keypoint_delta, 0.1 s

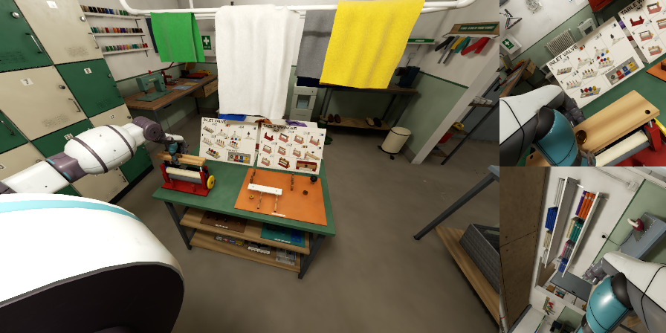R 647 338 -165, 24 -15 96, 97 -3 -25, 119, tips 21 -14 152, 30 130 154, 6 130 155. L -381 533 744, 0 100 0, -23 0 -97, 53, tips 21 -22 153, 30 -94 155, 6 -95 154. Base. Head 37 39. Camera 749, 0 63 78, 100 0 0

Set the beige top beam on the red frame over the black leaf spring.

R500500500t500500500 L501508501504500515496500485t501480497i500512498m500507498 B500500500 E499500
